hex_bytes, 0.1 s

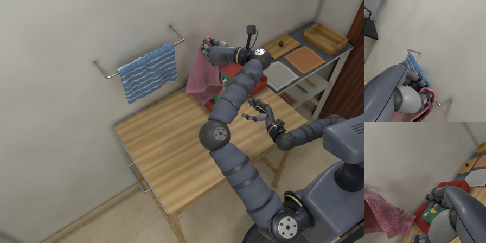R 206 1047 804, -87 16 48, 47 -10 88, 65, tips 15 7 124, 21 87 125, 4 87 125, -13 87 122, -28 89 109. L 41 733 883, -32 25 91, 94 0 33, 0, tips 19 -48 121, 21 -59 126, 4 -52 123, -13 -50 122, -27 -52 109. Base. Camera 2099, -7 81 58, 100 8 0

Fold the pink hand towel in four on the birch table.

8117F281A79D7F184B4EC80080080080080080080080080080080080080080080080480C82582B7ED7F7FF0800800800800800800800800800800800800800800800800800800
